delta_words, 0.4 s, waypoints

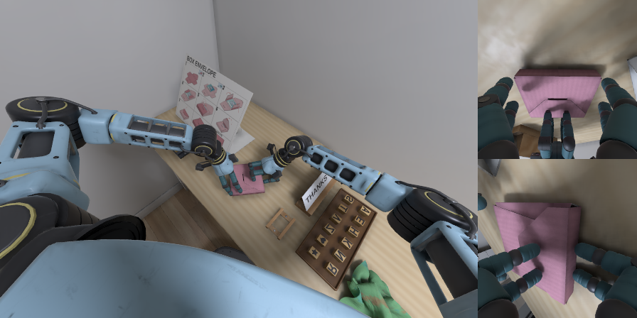R 71 576 306, -52 85 -6, 85 52 10, 37, tips 19 -26 111, 19 27 111, -19 27 111, -19 -27 111. L -21 537 295, 33 94 4, -11 0 99, 112, tips 19 65 130, 19 -66 130, -19 -64 130, -19 68 130. Base. Camera 587, 0 82 57, 100 0 0

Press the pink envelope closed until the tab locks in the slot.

R right 0 open 1t500500500i500500500m500500500r500500500 L left 8 down 2 near 1 tipaway 1 tipright 7 close 20t500488500i500513501m500512501r500484501 B500500500
